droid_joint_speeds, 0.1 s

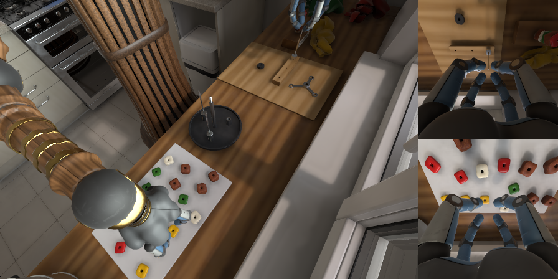R joints 49 46 -71 73 43 -91 -41, 735 -384 95, 0 0 -100, 56 83 0, 41, tips 0 -30 179, 30 0 179, 0 30 179, -30 0 179. L joints 81 73 -108 111 67 -80 1, 544 453 191, 0 0 -100, -83 56 0, 24, tips 0 22 178, 21 0 178, 0 -22 179, -21 0 179. Torso joints 528. Camera 904 -294 637, -44 26 -86, 66 74 -11

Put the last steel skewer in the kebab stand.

[0.00, 0.00, 0.00, 0.00, 0.00, 0.00, 0.00, 0.79, 0.000, 0.000, 0.000, 0.000, 0.000, 0.000, 0.000, 0.000, 0.000, 0.000, 0.000, 0.000, -0.05, -0.13, -0.22, -0.22, -0.17, 0.23, -0.05, 0.88, 0.000, 0.000, 0.000, 0.000, 0.000, 0.000, 0.000, 0.000, 0.000, 0.000, 0.000, 0.000, 0.000]
